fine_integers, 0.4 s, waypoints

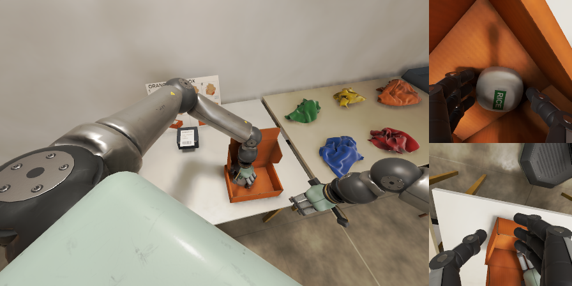R 460 -144 165, 10 18 -98, -88 48 0, 40, tips 0 -30 145, 23 28 147, 0 28 147, -23 28 147. L 487 111 27, 0 -1 -100, 9 100 -1, 80, tips 0 48 145, 23 -46 147, 0 -50 147, -23 -47 147. Base. Head 32 53. Camera 119 38 782, 51 32 -80, 52 -85 0
45990,-14423,16469,-15077,25483,1587,3971,0,-2975,14509,2303,2800,14691,0,2766,14695,-2303,2776,14694,48676,11065,2738,1422,31356,-95,7996,0,4807,14527,2303,-4650,14651,0,-4959,14662,-2303,-4668,14691,0,0,0,5509,9193

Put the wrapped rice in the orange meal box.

45985,-14402,16474,-15076,25481,1596,3995,0,-3011,14536,2303,2806,14697,0,2757,14701,-2303,2767,14700,48681,11090,6203,1427,31360,-95,7798,0,4951,14516,2303,-4697,14650,0,-4736,14663,-2303,-4636,14688,0,6,1,5503,9193
